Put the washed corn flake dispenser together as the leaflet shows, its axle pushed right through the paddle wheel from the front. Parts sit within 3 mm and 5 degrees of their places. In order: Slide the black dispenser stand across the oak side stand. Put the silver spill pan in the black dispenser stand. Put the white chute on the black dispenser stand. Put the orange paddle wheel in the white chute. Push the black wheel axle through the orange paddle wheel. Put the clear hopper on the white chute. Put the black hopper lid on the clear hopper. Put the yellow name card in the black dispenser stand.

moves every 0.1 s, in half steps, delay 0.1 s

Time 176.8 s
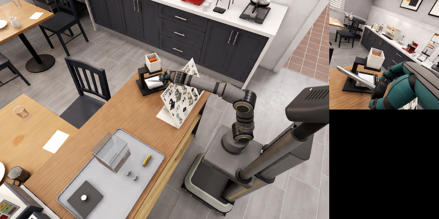C555 R506694444463592515508487599039t513512605i520563605m505564605e596660379

B518465500
B513474500
B508484500
hold
hold
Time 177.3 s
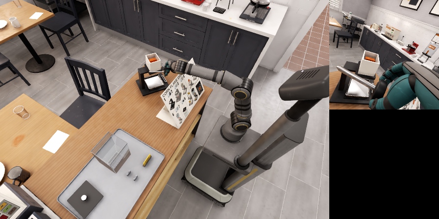C555 R508694458463592515508487599039t513512605i520563605m505564605e597660393

R502500501 B500500500
R508508527502496501500
R519518558502490501500
R533528584504484501500
R547532600504480501500
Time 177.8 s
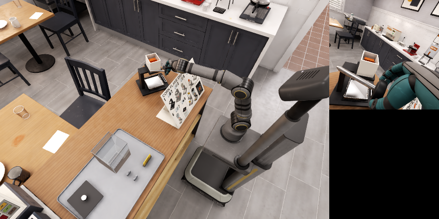C555 R510697465462592514503486599039t513512605i520563605m505564605e598660394

R557536610506478502500
R564534614506478502500
R565534615506478502500
R565534615506478502500
R562536617508478503500
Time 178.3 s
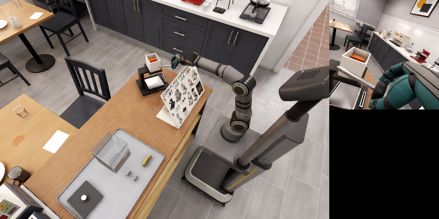C555 R523704488460591511487482598039t513512605i520563605m505564605e600660400

R558538620508478503500
R545542621508478503500
R531544621508478503500
R497546613507478504500
R466546599507478504500
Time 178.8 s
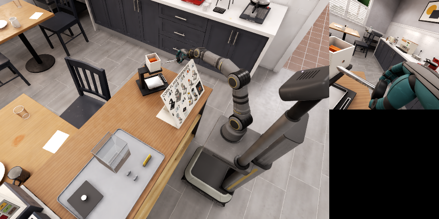C555 R531713513457590509472477593039t513512605i520563605m505564605e599667418

R444540571505480503500
R438532543503484502500
R454518520
hold
hold
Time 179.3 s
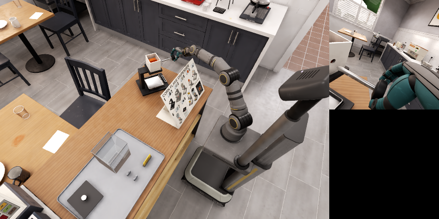C555 R522720523455589507463475589039t513512605i520563605m505564605e594678430

R497498498
R498498499502500501500
hold
hold
hold
R495496497499500502500
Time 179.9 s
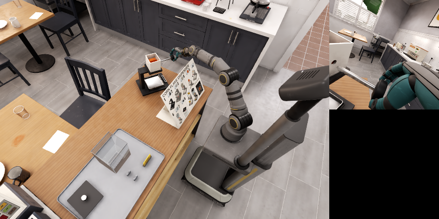C555 R522720523455589507463474589039t513512605i520563605m505564605e594678430

R489496495498502503500
R484494495
R483496493
R483498493
R484500492
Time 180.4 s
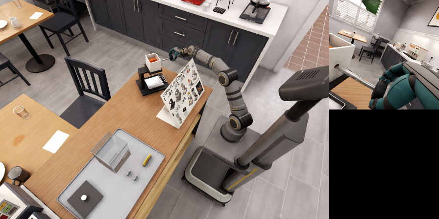C555 R518719522453588507464474590039t513512605i520563605m505564605e593678430

R489500495
hold
hold
hold
R486498493
R471498486
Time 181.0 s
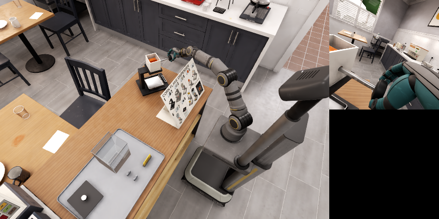C555 R517719521453588507464474590039t513512605i520563605m505564605e592678429

R459498482
R457500481
R457500481
R457498481
R456498480
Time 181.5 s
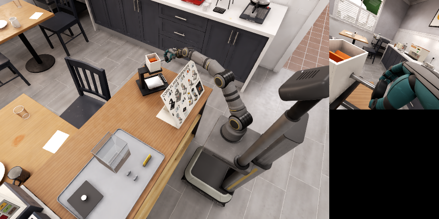C555 R509719518453588507464474590039t513512605i520563605m505564605e586680428

R457498481
R462498482
R468498484
R473500487
R478500490
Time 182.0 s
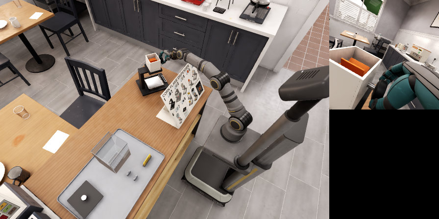C555 R500719514453588507464474590039t513512605i520563605m505564605e582683426

R484498495
R492498497
hold
hold
Rt500505499i500498500m500498500
Rt500502500i500499500m500499500
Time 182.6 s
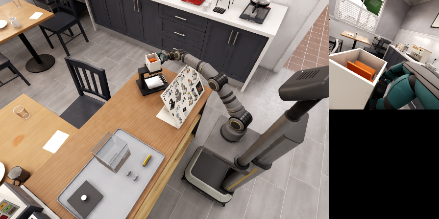C555 R498719513453588507464474590039t513512605i520563605m505564605e580683426

Rt500499500i500501500m500501500
Rt500499500m500501500
Rt500498500i500503500m500502500
Rt500498500i500503500m500503500
Rt500495500i500508500m500506500
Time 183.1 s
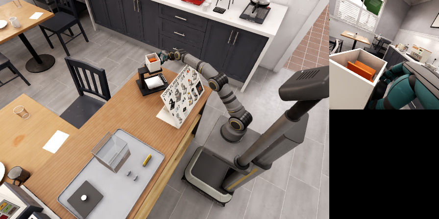C555 R498719513453588507464474590043t512510605i519565605m505566605e580683426

Rt500494500i500512500m500508500
Ri501512500
Ri501505500
R503500502i500499500
R517496507
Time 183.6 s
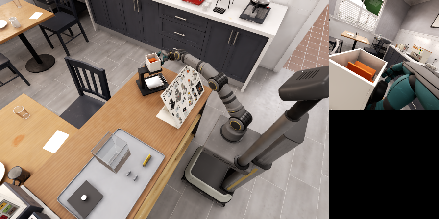C555 R498719513453588507464474590059t512504605i520577605m505574605e580683426

R533488515i500498500
R546478521
R549468523
R541464518
R530466513498500499500
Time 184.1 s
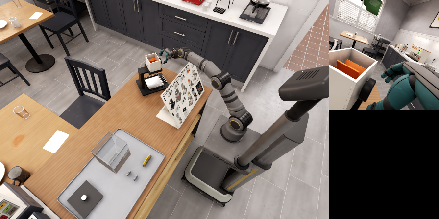C555 R505715516453588507464474590058t512504605i520575605m505574605e585680427

R517476507
hold
hold
hold
R495476485501498498500t500501500i500497500m500497500
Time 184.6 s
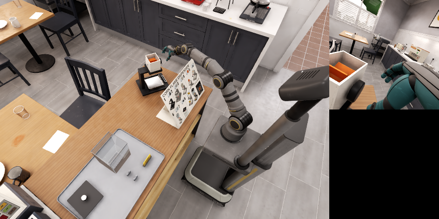C555 R508712517454588506464475590058t512504605i520575605m505574605e586680427

R490454465502496497500t500506500i500491500m500492500
R481442430503492495500t500510500i500488500m500488500
R475446404504490493500t500510500i500489500m500489500
R469460384506490492500t500510500i500495500m500494500
R467472373507490490500t500500499i500499500
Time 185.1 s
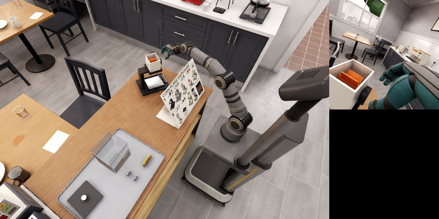C555 R505703505456590506460474588037t512513605i520562605m505562606e587672418

R466484370505490489500t501504499i500496500m500496499
R467492368504490491500t500503500i500499500m500499500
R466498370504490491500t500504500i500499500m500498500
R464502369506490492500t500501500m500501500
R464506369506490492500
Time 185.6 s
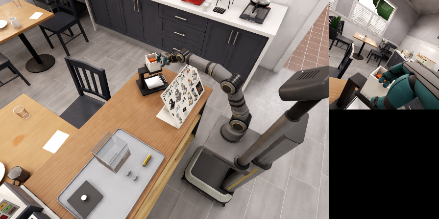C555 R497700477462592507452473583029t513518604i520560605m505560605e590664402

R464508369506490492500
R466510370506490492500
R466512370507490490500
R466514370507490490500
R466516370507490493500
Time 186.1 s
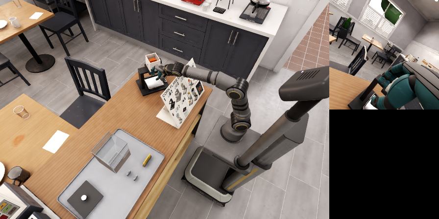C555 R489702449467594509444473578030t513517604i520560605m505560605e593661392

R466516370507490493500
R466518370507490493500
R465520371507490493500
R465520371507490493500
R465522371507490493500
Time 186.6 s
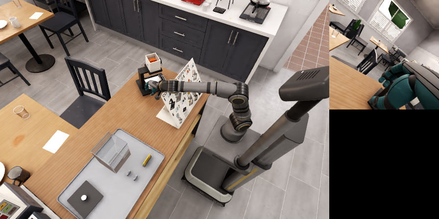C555 R482706421471595513437472572030t513517604i520560605m505560605e590662384

R466522370507490493500
R468522371507490493500
R467522373507490493500
R468524374509490494500
R468524378508490496500
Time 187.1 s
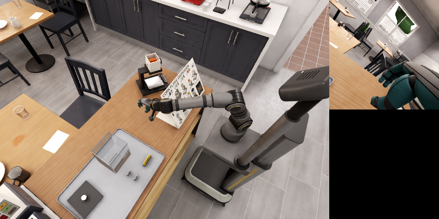C555 R474711393476596516431471566030t513517604i520560605m505560605e583667376

R473520396505490496500
R479514419505492496500
R487508451
hold
hold
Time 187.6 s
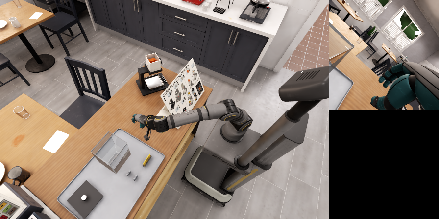C555 R469715374478596519426471561030t513517604i520560605m505560605e577673370

hold
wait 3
R501498506
hold
hold
R501498503
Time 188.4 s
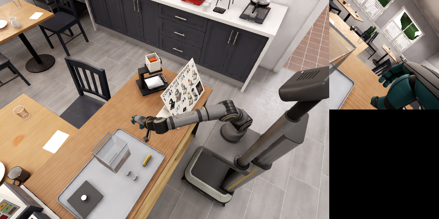C555 R469715374478596519426471561030t513517604i520560605m505560605e577673370

hold
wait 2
B500504500
B499514500
B499529500
B499543500
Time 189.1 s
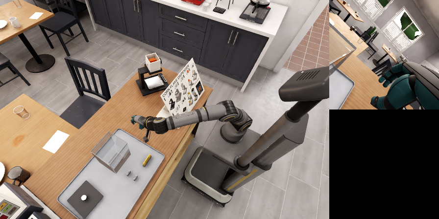C555 R468714372477596519426471561030t513517604i520560605m505560605e574673365

B498553500
B497558500
B498557500
B498552501
B499542501
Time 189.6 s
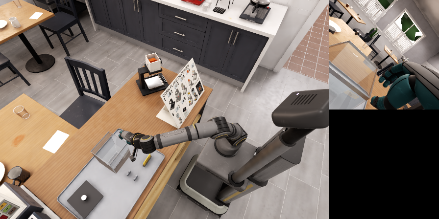C555 R452715346478596519426471561030t513517604i520560605m505560605e559673340

B499529500
B499513500
hold
hold
hold
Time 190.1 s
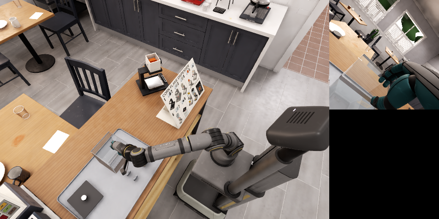C555 R448714338477596519426471561030t513517604i520560605m505560605e556673334

hold
hold
hold
R498520499
R497540498
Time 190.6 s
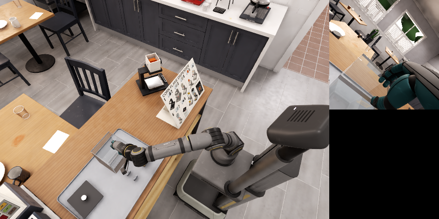C555 R447715338478596519426471561030t513517604i520560605m505560605e556673333

R497562498
R497568498
R500572500
R500568500
R501558503
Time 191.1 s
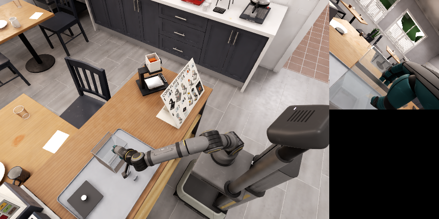C555 R447729337478596519426471561030t513517604i520560605m505560605e554676331

R501544503
R502526501
R502512501
hold
hold
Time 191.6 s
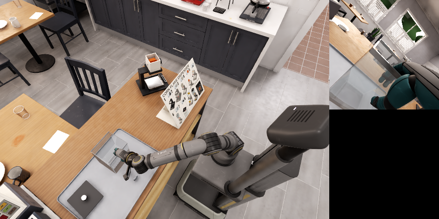C555 R447735337478596519426471561030t513517604i520560605m505560605e553677330

Rt500502500i500497500m500497500
Rt500505500i500495500m500495500
Ri500495500
Rt500504500i500495500m500495500
Rt500504500i500495500m500495500
Rt500504500i500495500m500495500
